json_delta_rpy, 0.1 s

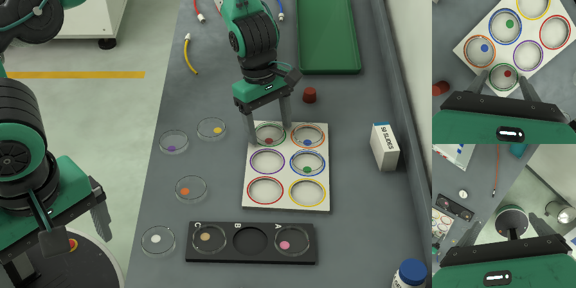R 577 25 1125, 0 0 -100, 0 -100 0, 110. L 393 549 846, 25 -4 -97, -16 -99 0, 74. Camera 999 -64 1685, -55 43 -71, 66 75 -6

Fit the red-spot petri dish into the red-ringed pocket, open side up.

{"left": {"grip": 0.51}}
